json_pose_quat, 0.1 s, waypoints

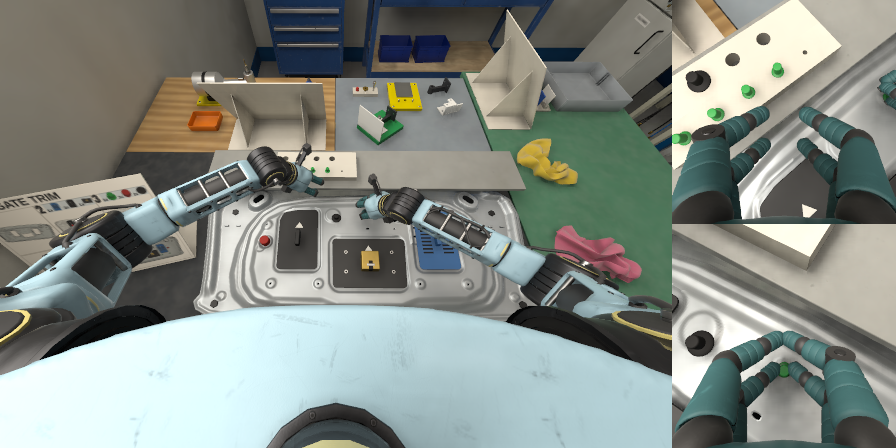R 487 -97 4, 50 29 -82, 51 -86 0, 0, tips 19 -6 130, 19 5 130, -19 11 131, -19 -11 131. L 538 76 59, 44 -35 -83, -62 -78 0, 28, tips 18 22 131, 19 -22 131, -19 -22 131, -19 22 131. Base. Head 0 64. Camera 114 0 634, 43 0 -90, 0 -100 0
{"right": {"position": [0.487, -0.097, 0.004], "rotation": [0.079, -0.920, -0.250, -0.291], "gripper": 0.000, "thumb": [0.019, -0.006, 0.130], "index": [0.019, 0.005, 0.130], "middle": [-0.019, 0.011, 0.131], "ring": [-0.019, -0.011, 0.131]}, "left": {"position": [0.538, 0.076, 0.059], "rotation": [0.096, 0.903, -0.316, 0.276], "gripper": 0.028, "thumb": [0.018, 0.022, 0.131], "index": [0.019, -0.022, 0.131], "middle": [-0.019, -0.022, 0.131], "ring": [-0.019, 0.022, 0.131]}, "base": [0.000, 0.000, 0.000], "head": [0.001, 1.120]}

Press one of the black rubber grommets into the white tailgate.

{"right": {"position": [0.486, -0.098, 0.001], "rotation": [0.081, -0.919, -0.254, -0.290], "thumb": [0.019, 0.000, 0.127], "index": [0.019, -0.005, 0.125], "middle": [-0.019, -0.003, 0.125], "ring": [-0.019, 0.003, 0.125]}, "left": {"position": [0.581, 0.123, 0.070], "rotation": [0.072, 0.926, -0.249, 0.274], "gripper": 0.027, "middle": [-0.019, -0.023, 0.131]}, "base": [-0.001, 0.001, -0.001], "head": [0.005, 1.117]}
